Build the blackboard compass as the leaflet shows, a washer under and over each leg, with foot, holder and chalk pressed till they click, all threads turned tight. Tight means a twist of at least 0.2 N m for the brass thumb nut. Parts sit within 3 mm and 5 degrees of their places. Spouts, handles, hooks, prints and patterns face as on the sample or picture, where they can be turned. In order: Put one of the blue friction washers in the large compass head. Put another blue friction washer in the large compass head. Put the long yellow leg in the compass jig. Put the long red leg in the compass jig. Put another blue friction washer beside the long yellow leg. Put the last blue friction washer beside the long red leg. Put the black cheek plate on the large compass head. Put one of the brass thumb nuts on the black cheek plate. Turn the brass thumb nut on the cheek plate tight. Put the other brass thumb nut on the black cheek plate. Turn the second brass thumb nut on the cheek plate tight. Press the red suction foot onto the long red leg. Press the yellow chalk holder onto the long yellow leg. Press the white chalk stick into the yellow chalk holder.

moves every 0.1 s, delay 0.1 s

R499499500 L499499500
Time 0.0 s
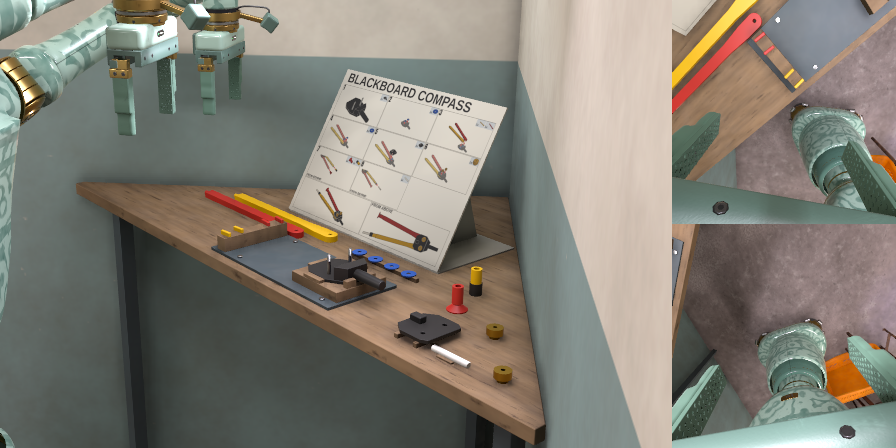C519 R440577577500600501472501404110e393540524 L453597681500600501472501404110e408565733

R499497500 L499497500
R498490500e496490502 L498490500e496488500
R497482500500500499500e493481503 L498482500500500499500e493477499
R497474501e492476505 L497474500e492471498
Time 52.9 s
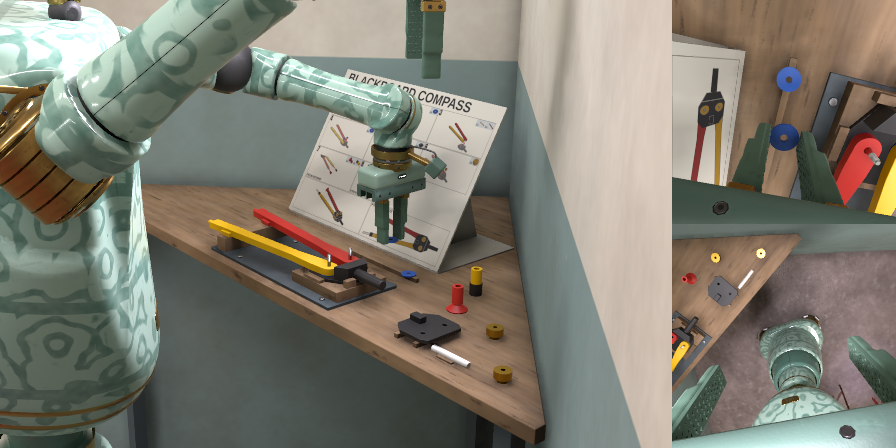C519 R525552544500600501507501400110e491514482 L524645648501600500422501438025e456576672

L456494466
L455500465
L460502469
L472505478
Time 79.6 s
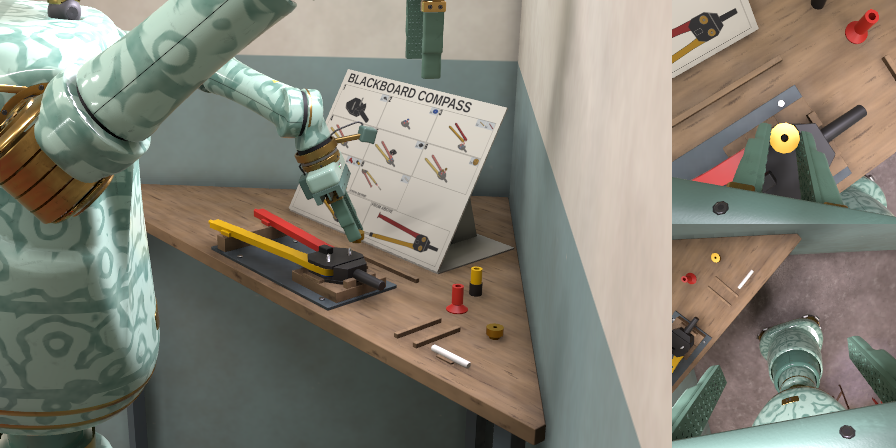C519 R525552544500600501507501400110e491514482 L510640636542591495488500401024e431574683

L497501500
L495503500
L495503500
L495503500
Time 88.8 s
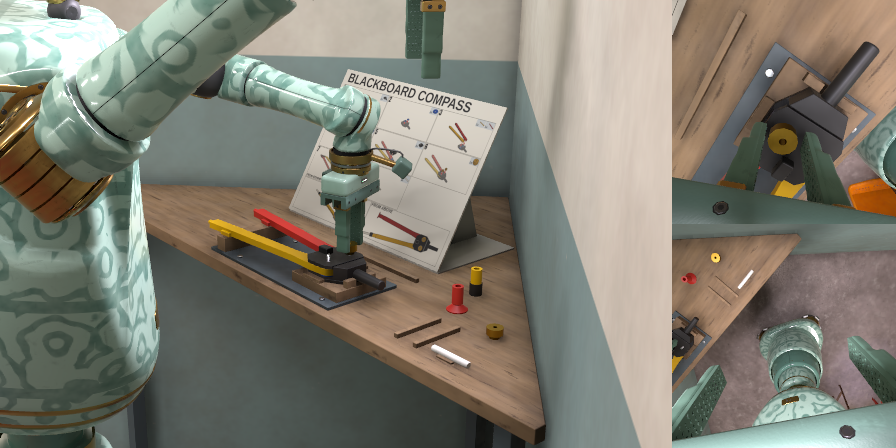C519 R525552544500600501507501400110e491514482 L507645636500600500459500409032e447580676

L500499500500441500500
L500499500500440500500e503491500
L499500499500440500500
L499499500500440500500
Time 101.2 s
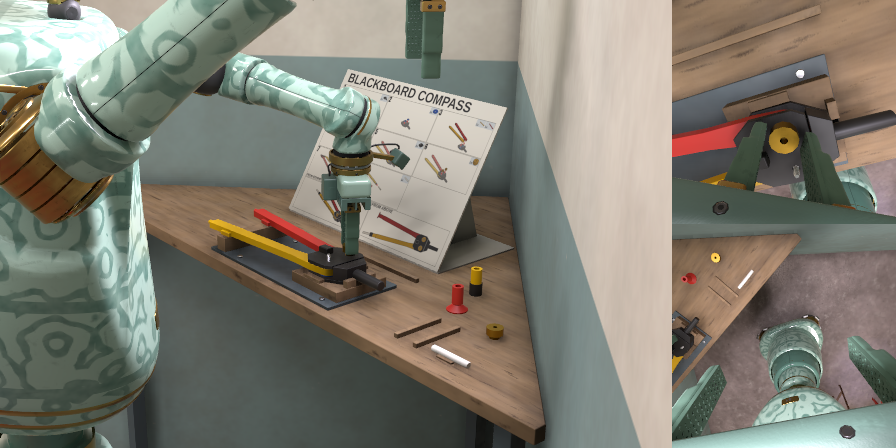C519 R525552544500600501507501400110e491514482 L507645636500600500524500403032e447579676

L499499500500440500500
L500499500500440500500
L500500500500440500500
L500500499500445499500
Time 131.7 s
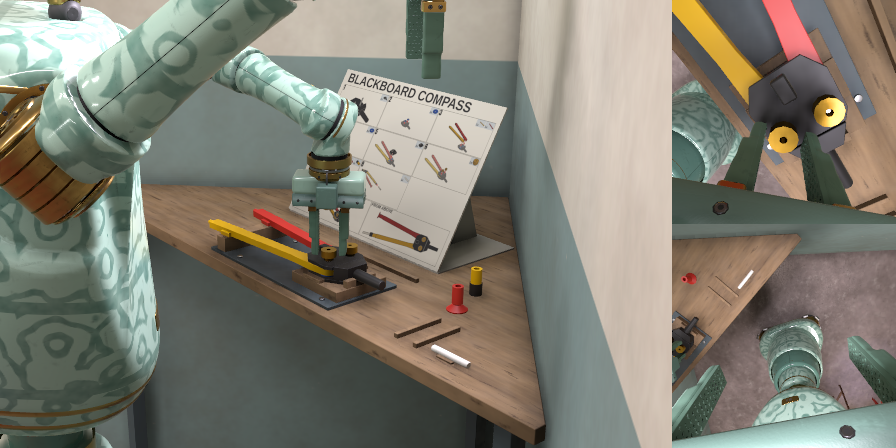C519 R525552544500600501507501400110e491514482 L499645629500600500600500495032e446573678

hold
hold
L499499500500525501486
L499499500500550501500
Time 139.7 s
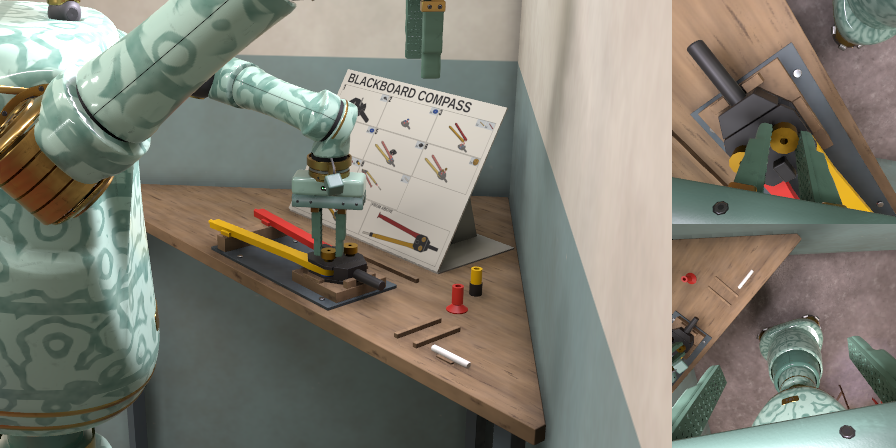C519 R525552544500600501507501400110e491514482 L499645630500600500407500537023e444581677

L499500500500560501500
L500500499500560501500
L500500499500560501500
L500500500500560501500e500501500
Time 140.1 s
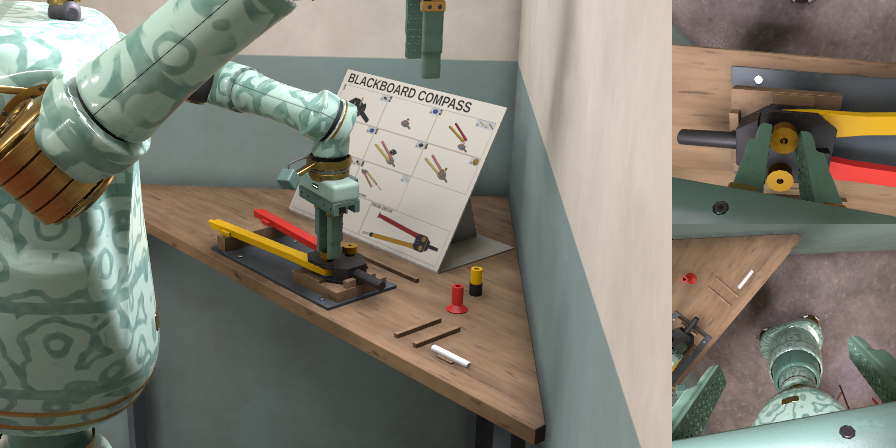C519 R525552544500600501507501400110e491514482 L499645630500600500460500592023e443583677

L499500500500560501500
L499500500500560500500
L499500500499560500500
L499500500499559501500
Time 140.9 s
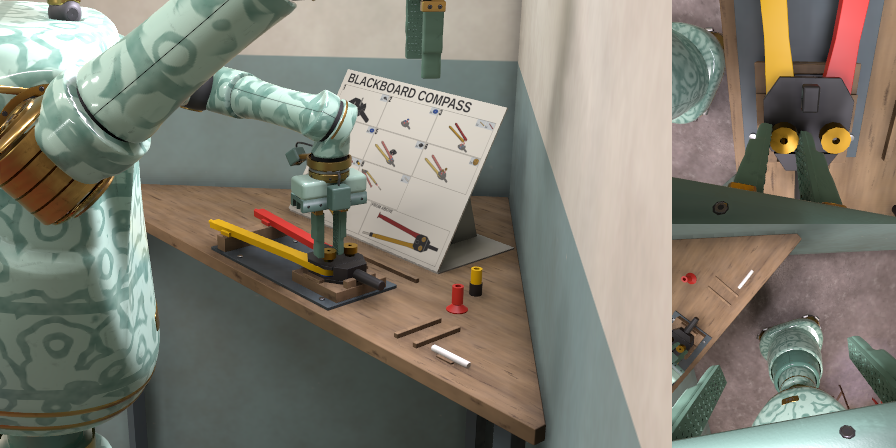C519 R525552544500600501507501400110e491514482 L499645630500600500591500542023e443586676

hold
L500500500500475500510
L500500500500450500509
L499500500500441500500
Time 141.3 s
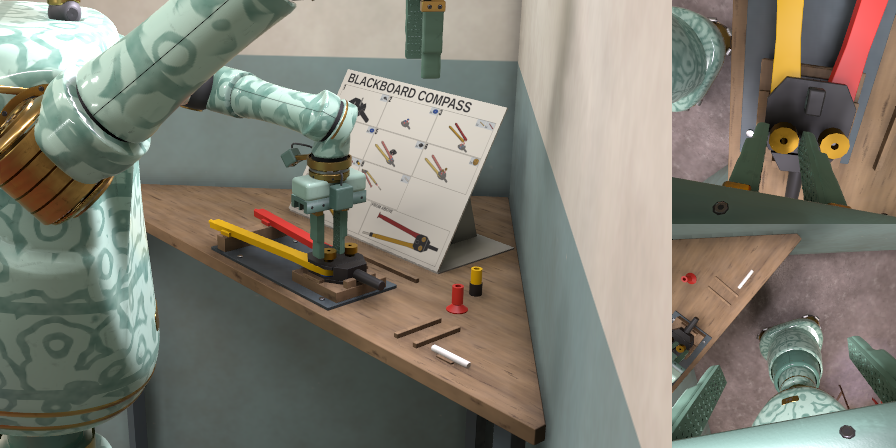C519 R525552544500600501507501400110e491514482 L499645630500600500578500563033e443586676

L499499499500440499500
L500499499500440499500
L500499500500440500500
L500499500500440500500
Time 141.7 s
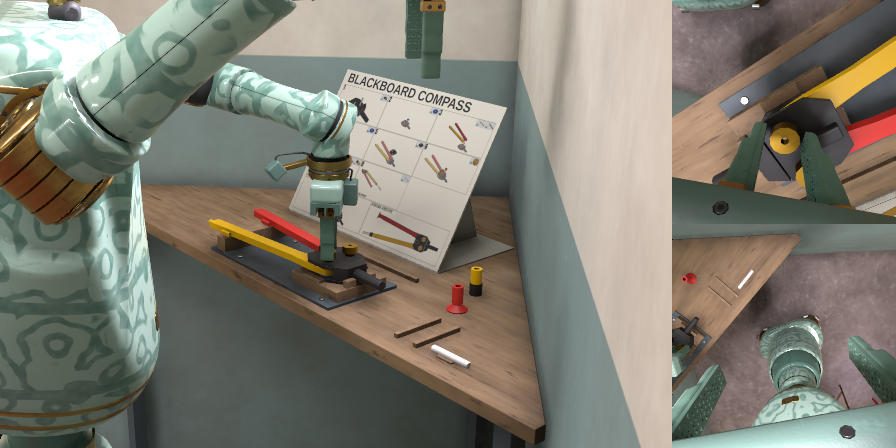C519 R525552544500600501507501400110e491514482 L499645629500600499488501599032e443583677

L500499500501440500500
L499500500501440500500
L499500500500440499500
L499500500500440499500
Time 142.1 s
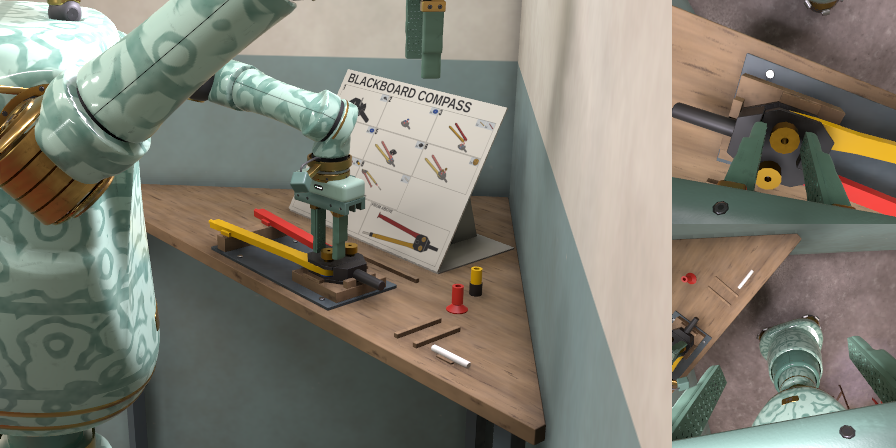C519 R525552544500600501507501400110e491514482 L499645629500600500421500561032e444582677

L500499500500441500500
L500499500500441500500
L500499500500440500500
L500499500500440500500
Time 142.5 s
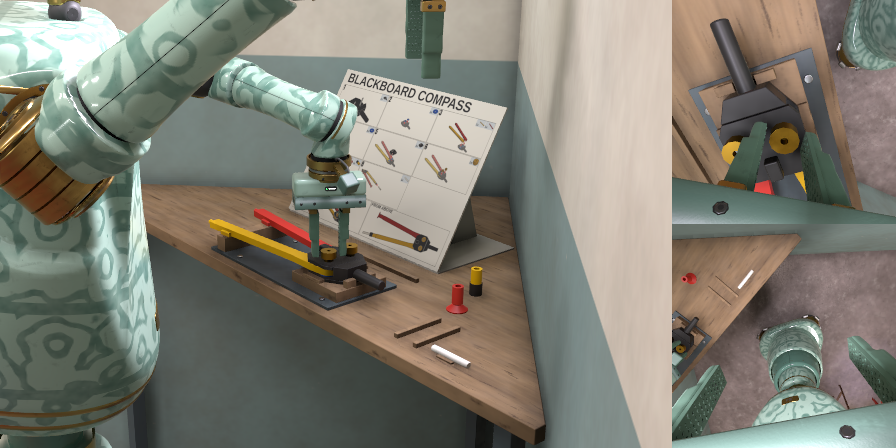C519 R525552544500600501507501400110e491514482 L499645630500600500406500466032e444580677

L499500500500440500500e503492500
L499500499500440500500
L500499499500440500500
L499499500500441500500
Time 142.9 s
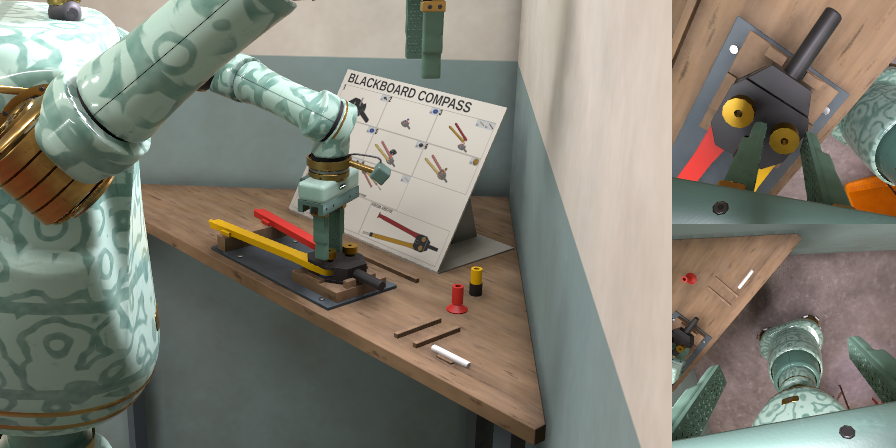C519 R525552544500600501507501400110e491514482 L499645629500600500458500409032e445577678

L500499500501441500500
L500500500500440500500
L500500500500440499500
L499499500500440499500
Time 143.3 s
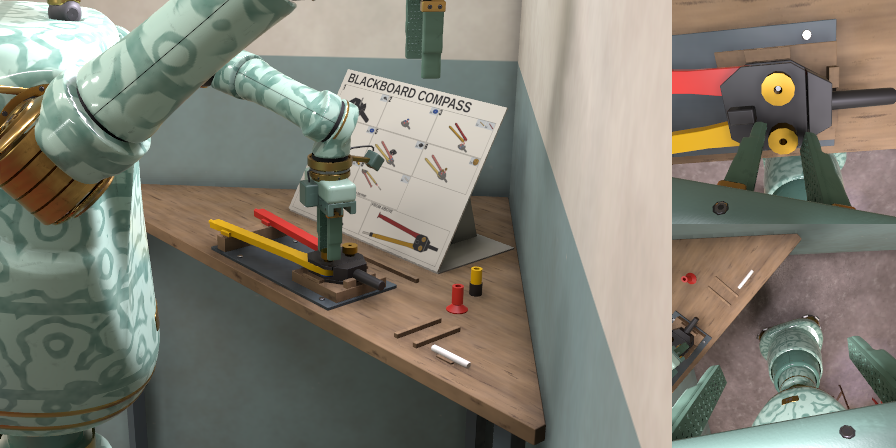C519 R525552544500600501507501400110e491514482 L499645630500600500554500416032e446575678

L499499500500440500500
L499500500500440500500
L500500499500445500500
L500499499500465500500
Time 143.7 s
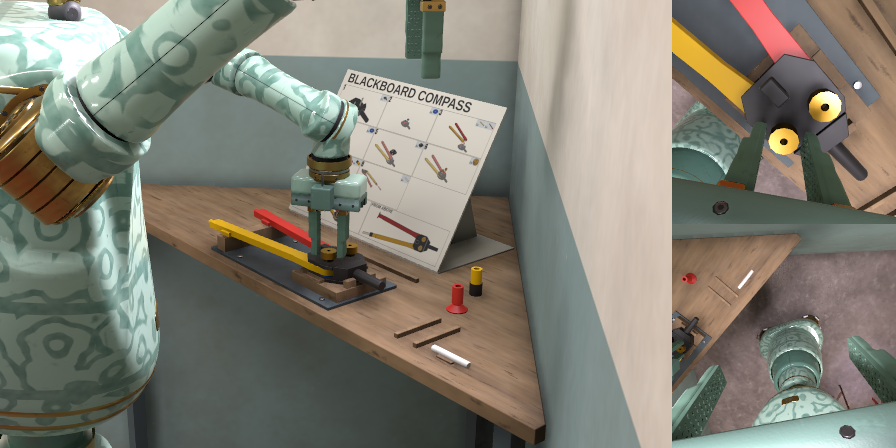C519 R525552544500600501507501400110e491514482 L499645629500600500599500488032e446574678

hold
hold
hold
L499500500500525499486
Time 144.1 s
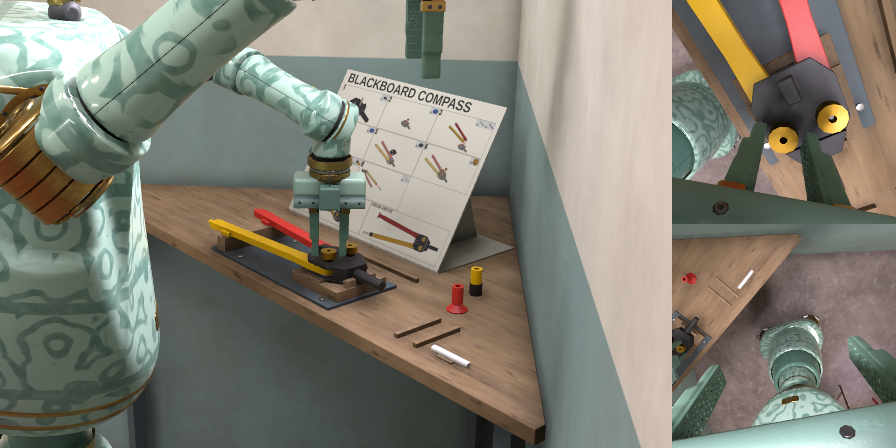C519 R525552544500600501507501400110e491514482 L499645629499600500600501499032e446573677

L499500500500550500500
L499500500500559500500
L500500500500560500500
L500500500500560501500
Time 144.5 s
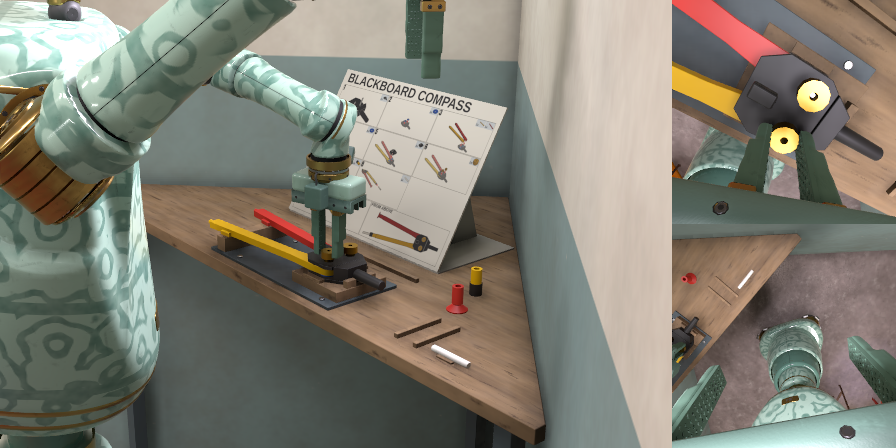C519 R525552544500600501507501400110e491514482 L499645629500600500576500435023e445575678

L500500500500560501500
L500500500500560500500
L499500500500560500500
L499500500500560500500e499501500
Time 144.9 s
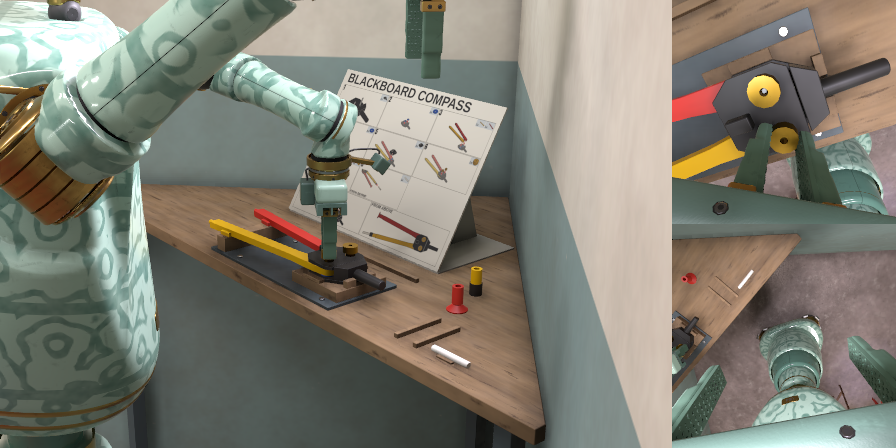C519 R525552544500600501507501400110e491514482 L499645630500600500496500400023e445577678

L499500500500560500500
L499500500500560501500
L500500500500560501500
L500500500500560500500
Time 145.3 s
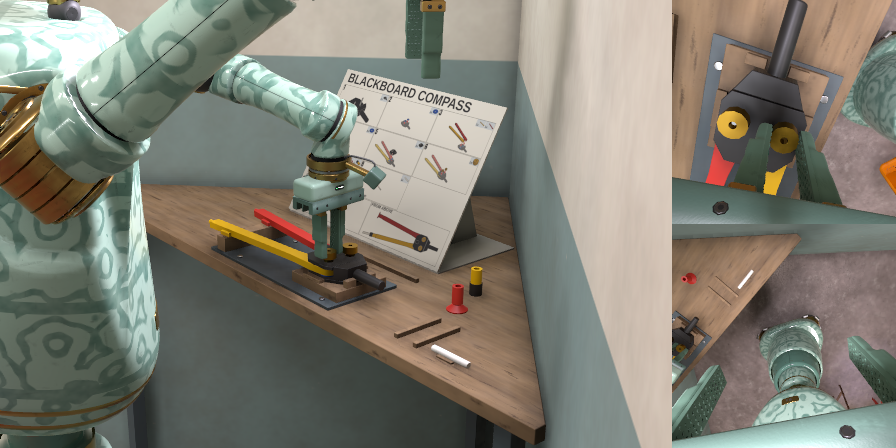C519 R525552544500600501507501400110e491514482 L499645630500600500420500441023e445578678

L500500500500560500500
L499500500500560500500
L499500500500559500500
L499500499500560501500
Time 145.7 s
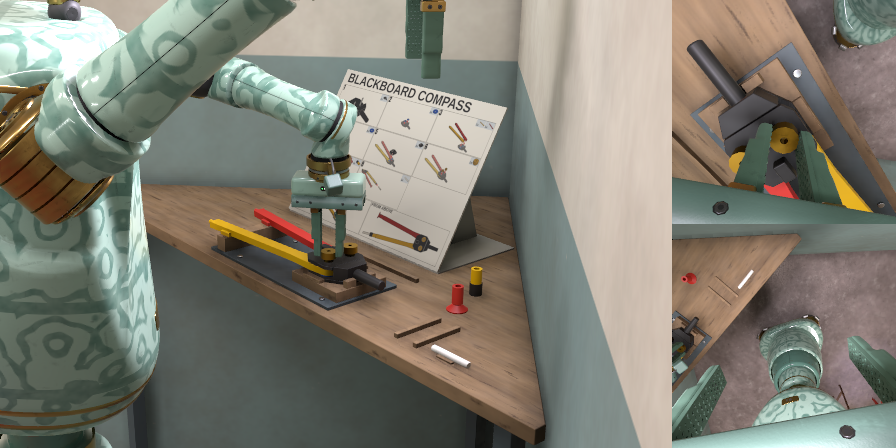C519 R525552544500600501507501400110e491514482 L499645630500600500403500526023e444580677

L500500499500560501500
L500500500500560501500
L499500500500560500500
L499500500500560500500
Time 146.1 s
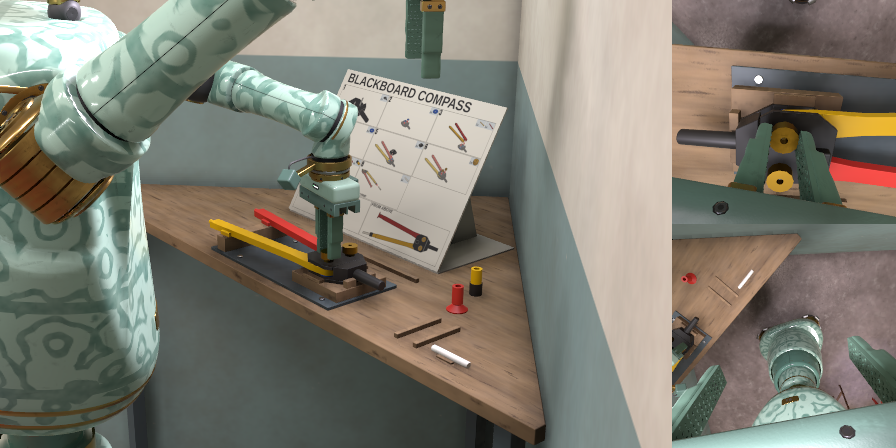C519 R525552544500600501507501400110e491514482 L499645630500600500460500592023e444583677

L499500500500560501500
L499500500500559501500
L499500500500560501500
L500500500500560501500
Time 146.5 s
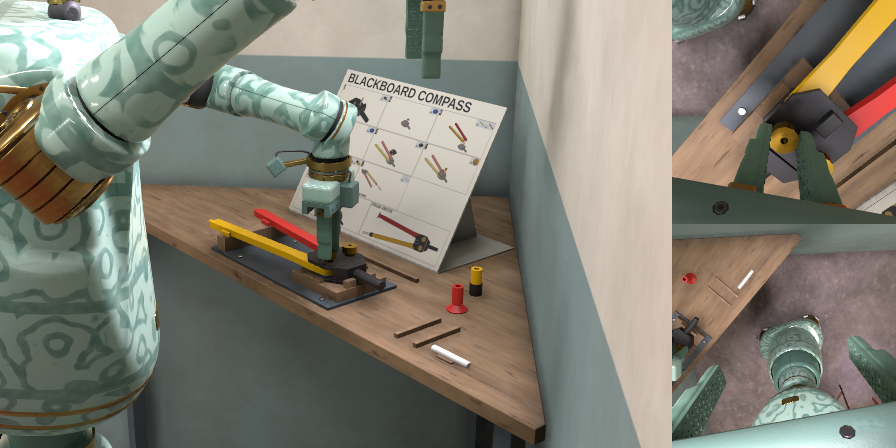C519 R525552544500600501507501400110e491514482 L499645630500600500547500588023e443585677

L500500500500556501500
L500500500499535500500
hold
L499500500500502500500
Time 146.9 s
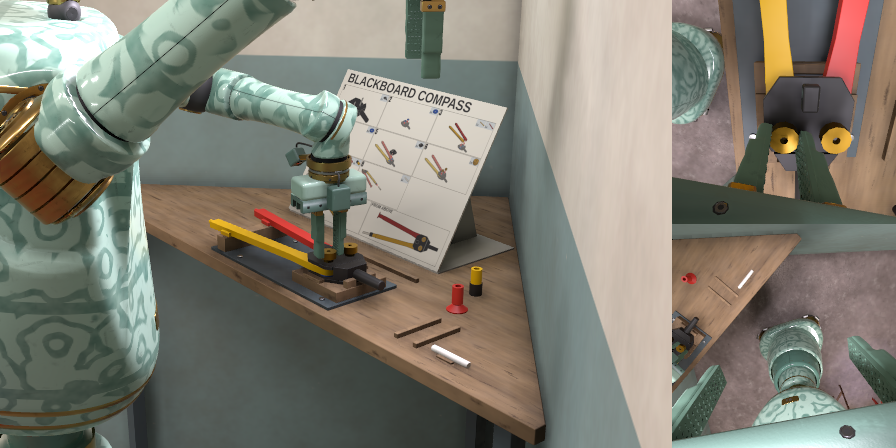C519 R525552544500600501507501400110e491514482 L499645630500600500591500542023e442587676

hold
L499500500500496500510
L500500500500477500509
L500500499500456500500
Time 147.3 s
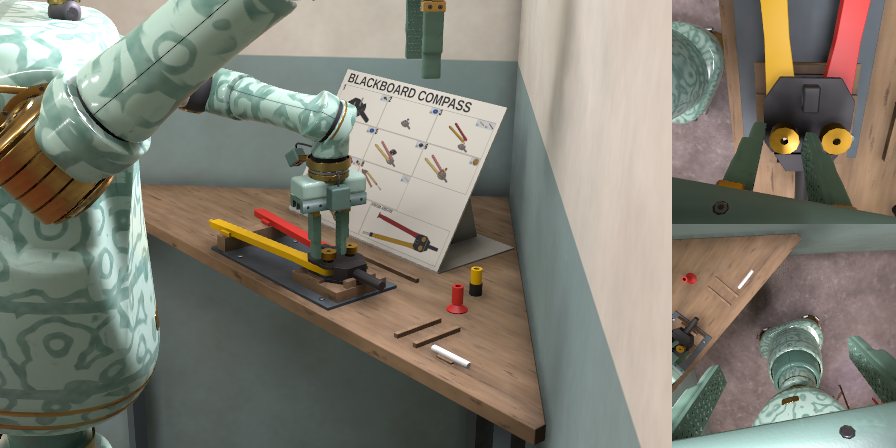C519 R525552544500600501507501400110e491514482 L499646630500600500584500554032e442587676

L500499499500447500500e503492501
L500499500500445500500
L499499500500445500500
L499499500501445500500
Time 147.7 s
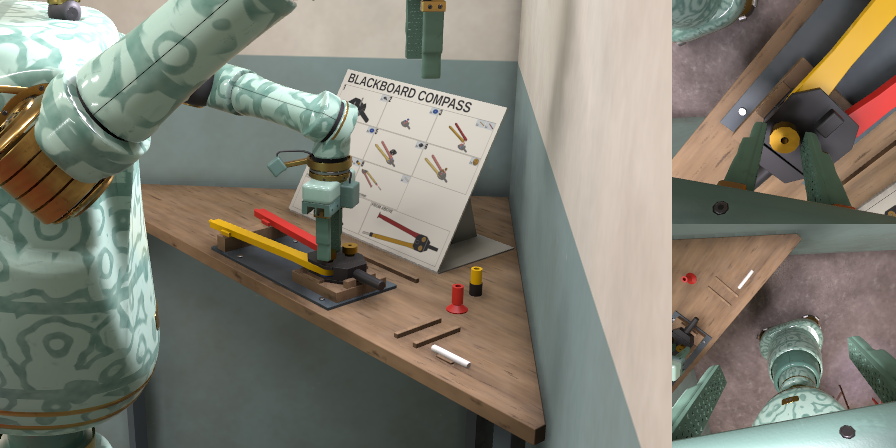C519 R525552544500600501507501400110e491514482 L499646630500600500528501596032e443584677

L498500500501445500500
L495501500500445500500
L498499500500445500500
L499500500500444500500
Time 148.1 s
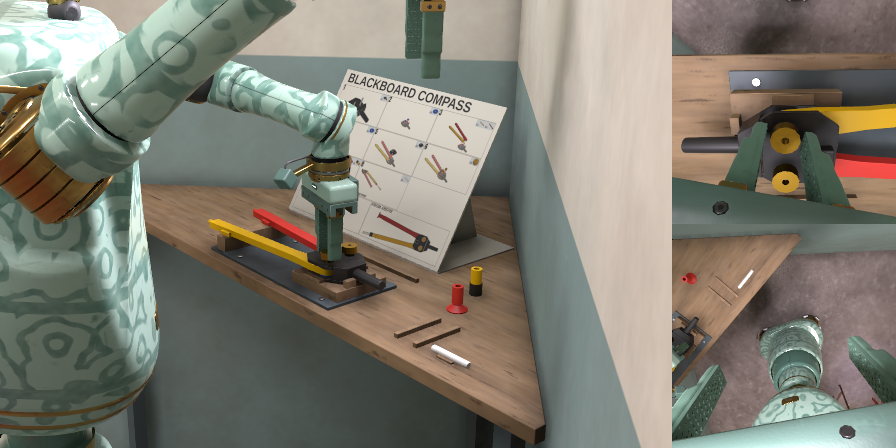C519 R525552544500600501507501400110e491514482 L498646629500600500449500586032e443583677

L500499500500444500500
L500499500500445500500
L500499500501445500500
L500500500501445500500
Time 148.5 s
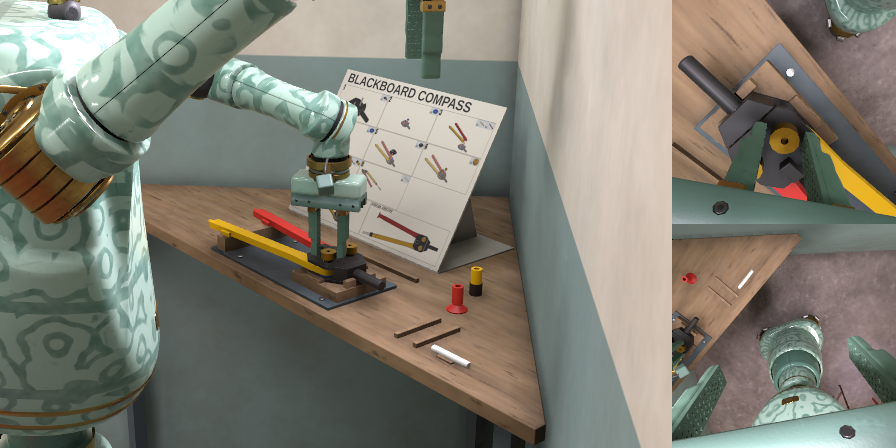C519 R525552544500600501507501400110e491514482 L499645630500600500402500520032e444581677

L500500500500445499500
L499499500500445499500
L499499500500445500500
L500500500500445500500
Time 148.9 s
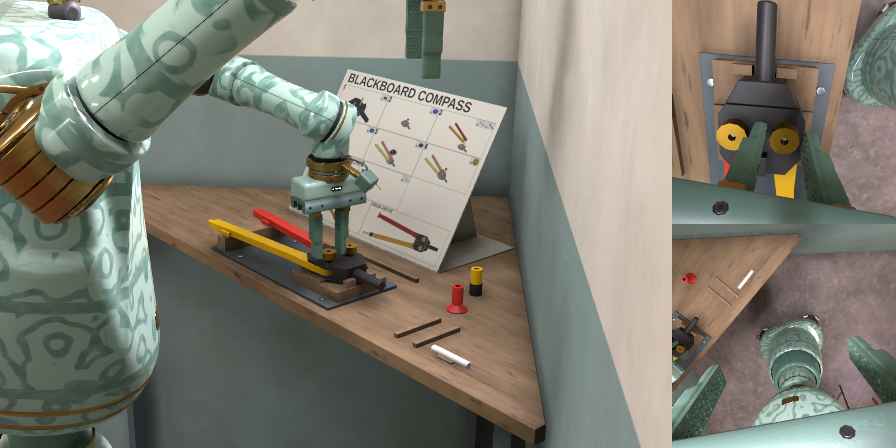C519 R525552544500600501507501400110e491514482 L498645630500600500419500441032e444579677

L500500499500445500500
L499499499500445500500
L499499500500446499500e501492501
L499499500500445500500
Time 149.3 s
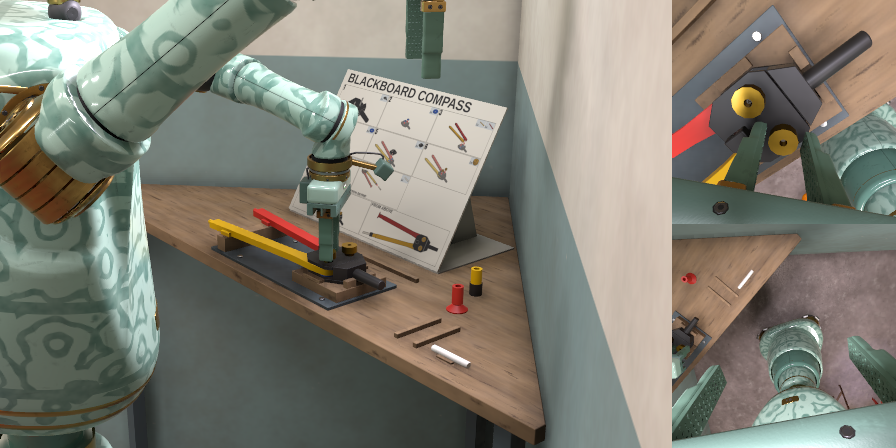C519 R525552544500600501507501400110e491514482 L499645629500600500488500401032e445578677

L496500500500445501500
L499499500500449500500
L500500500500467500500
L500500500
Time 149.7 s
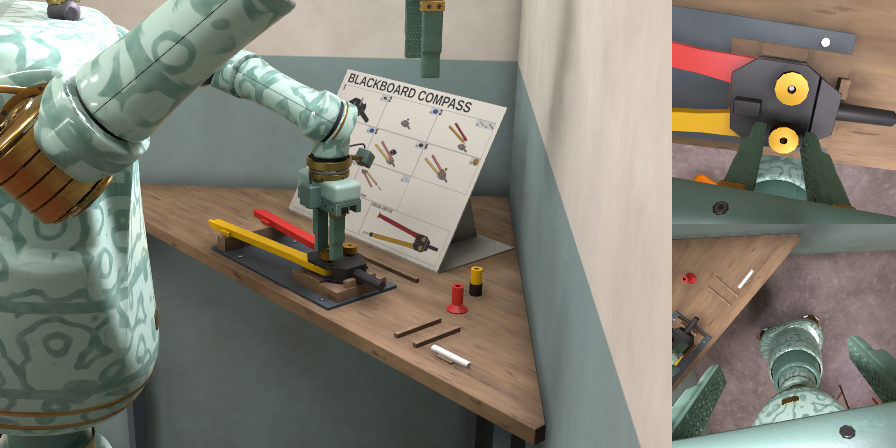C519 R525552544500600501507501400110e491514482 L499645630500600500560500420032e446575677

hold
hold
L501500501500525500486
L502500502500550500500
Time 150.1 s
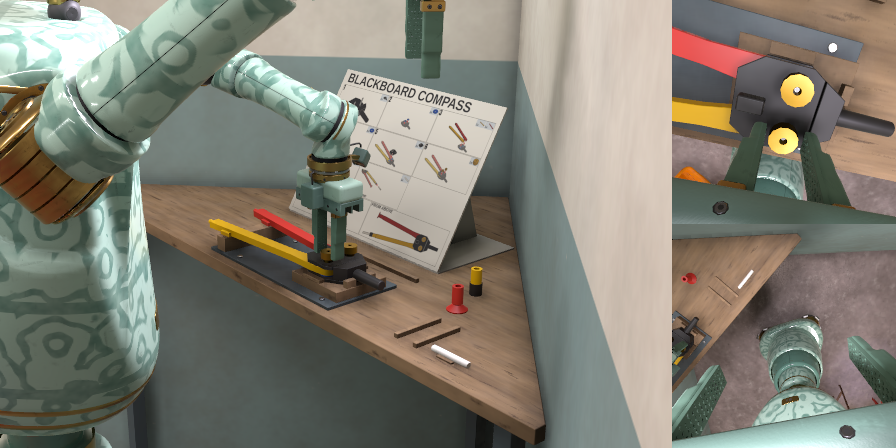C519 R525552544500600501507501400110e491514482 L499646630500600500559500420031e446575677

L501500502500559500500
L500500501500559500500
L500500501500560500500
L500500501500560500500
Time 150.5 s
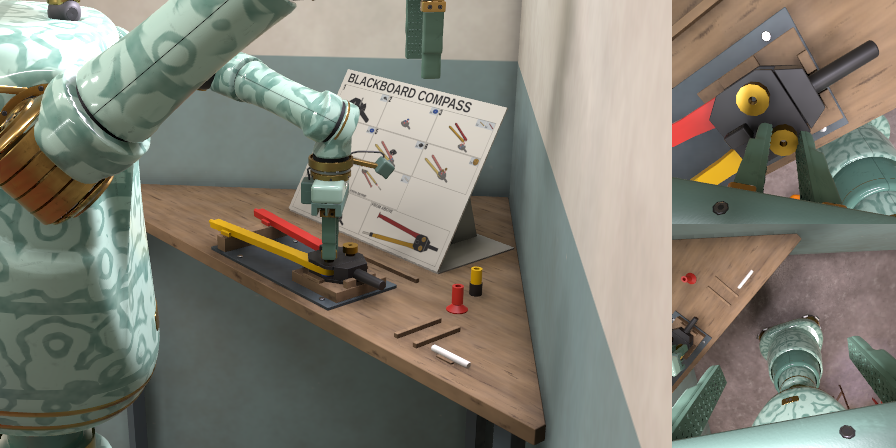C519 R525552544500600501507501400110e491514482 L499646630500600500476500403023e445577677

L500500502500560500500
L500500502500560500500
L500500502500560500500
L501500503501560500500
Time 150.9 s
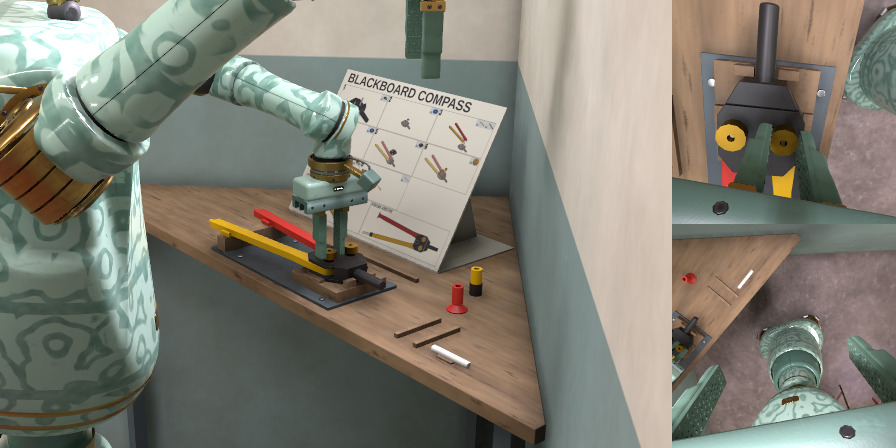C519 R525552544500600501507501400110e491514482 L499646629500600499409499458023e445579677

L501501503501560500500
L501501503501560500500
L501501503500560500500
L502501503500560500500
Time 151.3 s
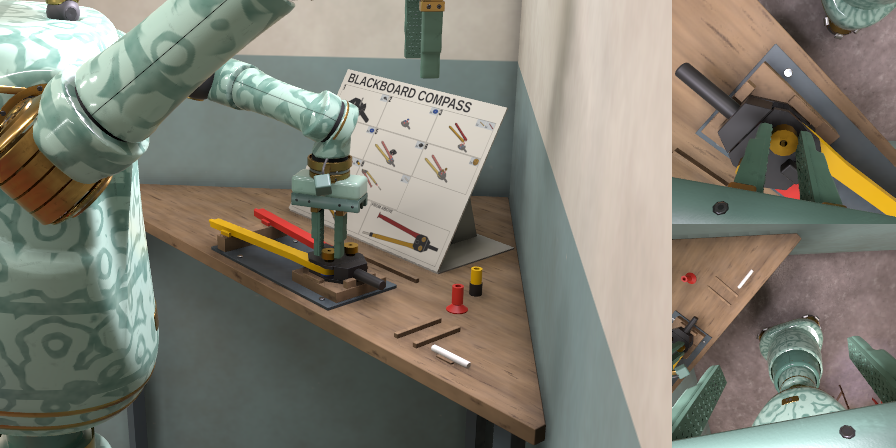C519 R525552544500600501507501400110e491514482 L499646629499600499416500555023e444582677

L502501503501560500500
L500500500500500500500
hold
hold
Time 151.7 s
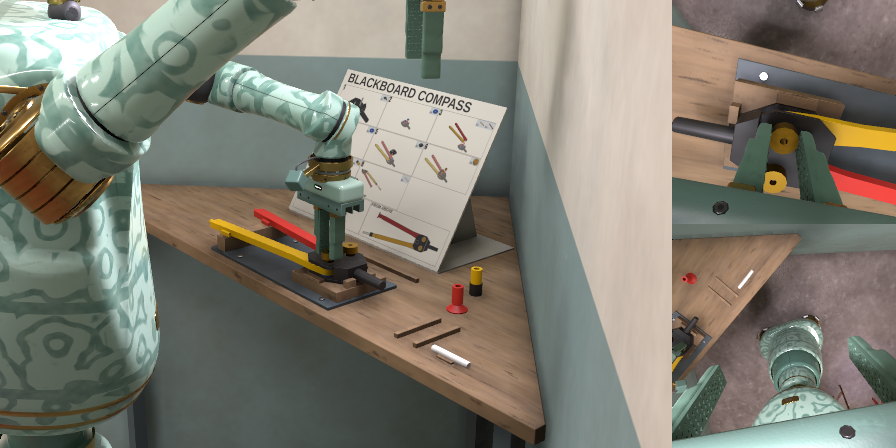C519 R525552544500600501507501400110e491514482 L499646630499600499432500573023e444583677

hold
hold
L500500500500501500504
L501500501500504500500
L502500502501507499500
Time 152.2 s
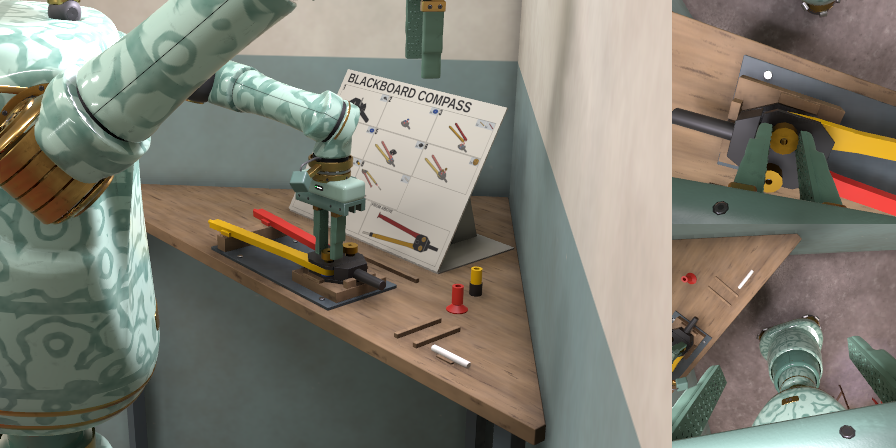C519 R525552544500600501507501400110e491514482 L499646630499600499431500573023e444583677

L502500501501509499500
L502500501501510499500
L502500501501507499500
hold
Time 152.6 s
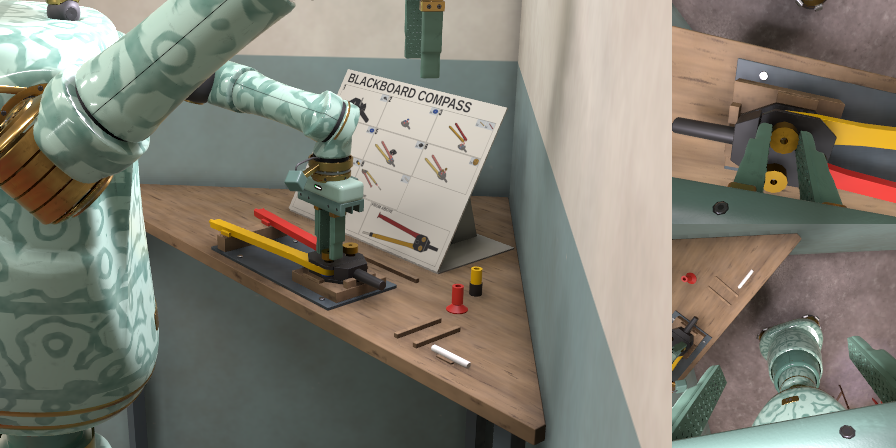C519 R525552544500600501507501400110e491514482 L499646630499600499440500580023e444583677

hold
L501500501501498499510
L500500500501496499508
L499500499500497500500
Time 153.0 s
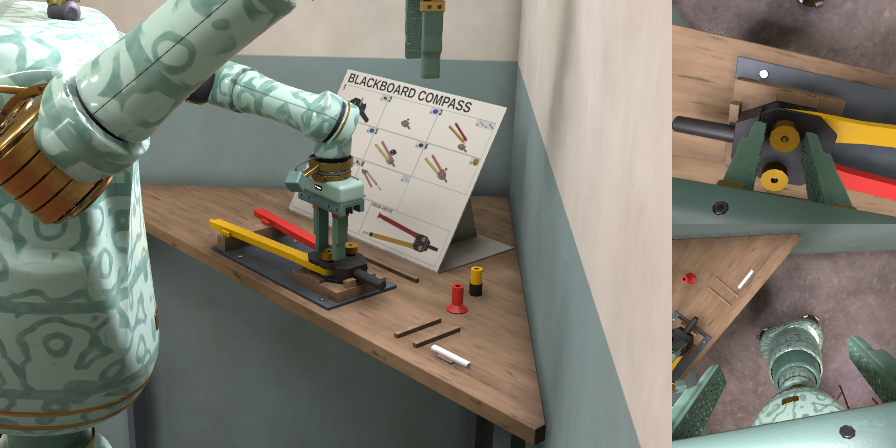C519 R525552544500600501507501400110e491514482 L499646630500600500438500579032e444583677

hold
hold
hold
hold
L499492500
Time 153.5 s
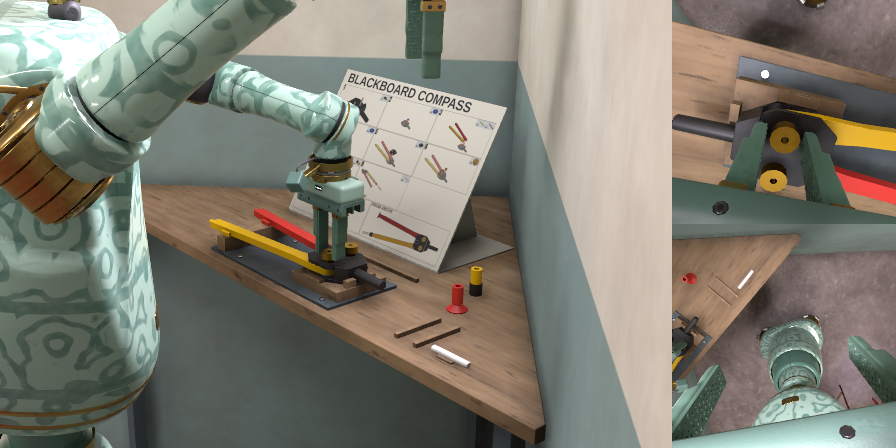C519 R525552544500600501507501400110e491514482 L499646630500600500437500578031e444583677

L501485499501500499500
L512481494505499495500
L525482488510497490500
L541489481516496484500
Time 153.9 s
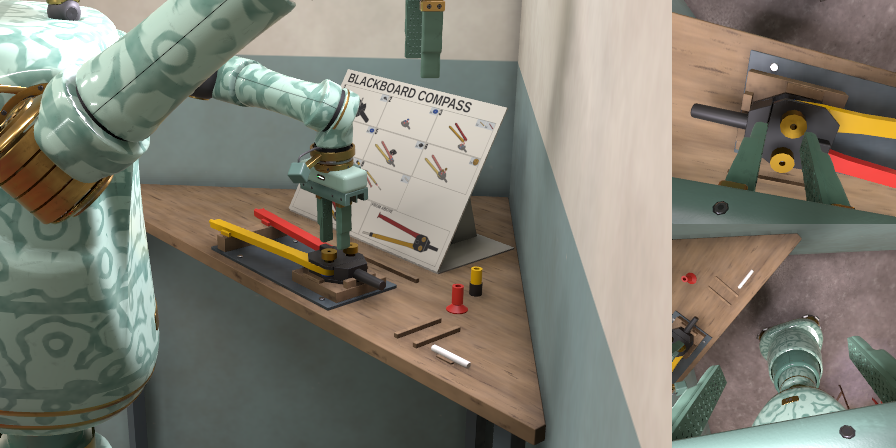C519 R525552545500600501507501400110e491514482 L503640628505600505436499577031e446581676

L553495476521496479500
L558497473523495476500
L558497472523495476500
L556497474524495476500
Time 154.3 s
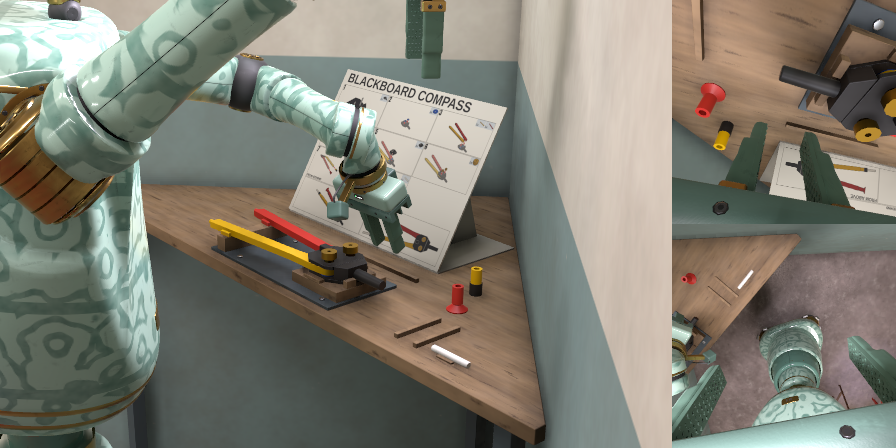C519 R525552544500600501507501400110e491514482 L525638618533588535430498571031e465583662

L551499476523495476500
L537511481516497483500
L521523488508499491500
L508524496503500496500
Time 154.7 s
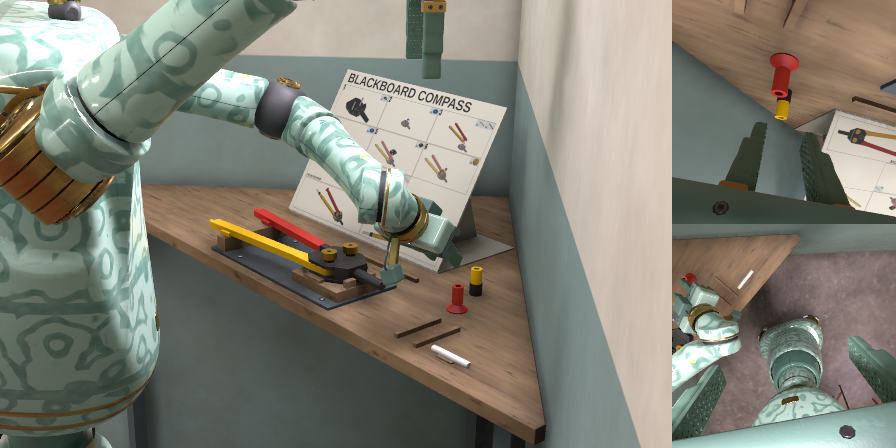C519 R525552544500600501507501400110e491514482 L545642608551563559425499566031e480590636

L502519499
L499511500
L499504500
hold
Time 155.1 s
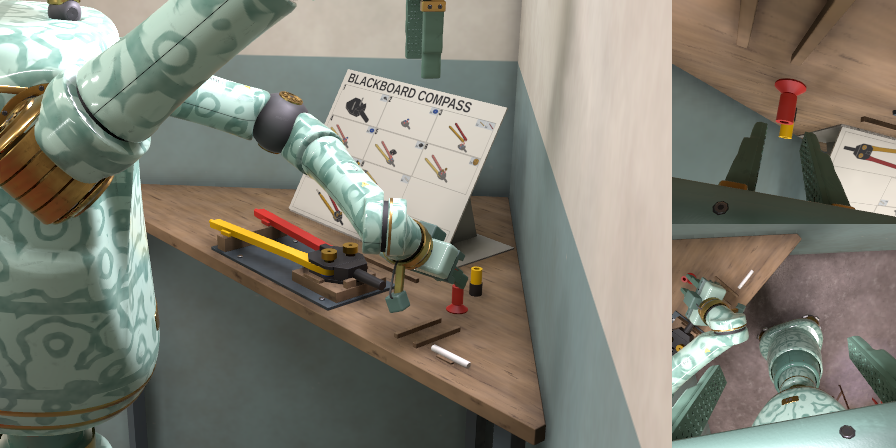C519 R525552544500600501507501400110e491514482 L545647608552561559425500566031e480592635

hold
hold
hold
L502504502
L504509505
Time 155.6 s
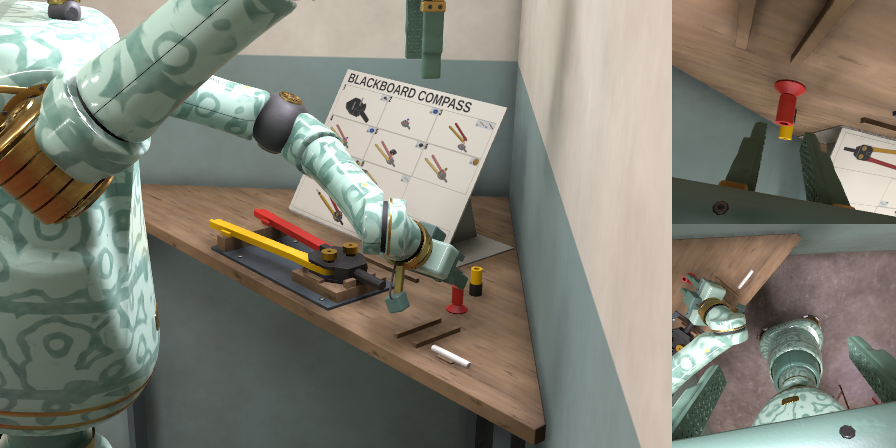C519 R525552544500600501507501400110e491514482 L546648608552562559425500566031e480593635

L505513506
L504516505
L503515504
L503512504500501499500
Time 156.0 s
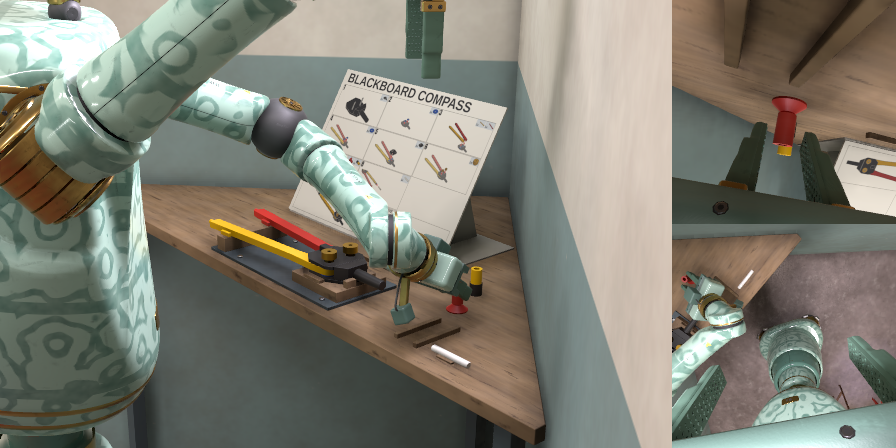C519 R525552544500600501507501400110e491514482 L547654610552562559425500566031e479594634

hold
L500501501
hold
hold
L499500500500500500477
